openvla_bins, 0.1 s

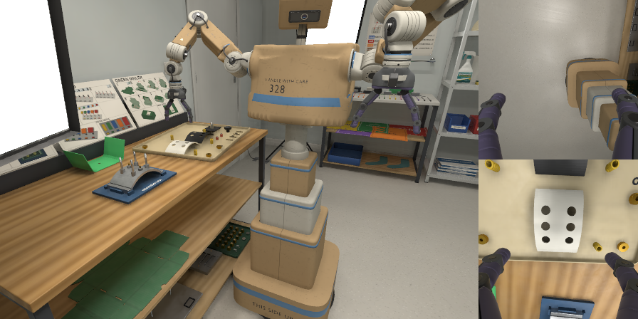R -295 -198 1340, 1 93 38, 94 12 -33, 117, tips 0 -67 146, 0 66 147. L 383 -90 724, 2 93 38, -90 -15 41, 126, tips 0 75 146, 0 -74 147. Base. Camera 485, -2 -93 -38

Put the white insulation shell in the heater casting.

128 128 128 128 128 128 237 128 128 128 128 128 128 128 128 128 128 128 128 255 128 128 128 128 128 128 126 128 128
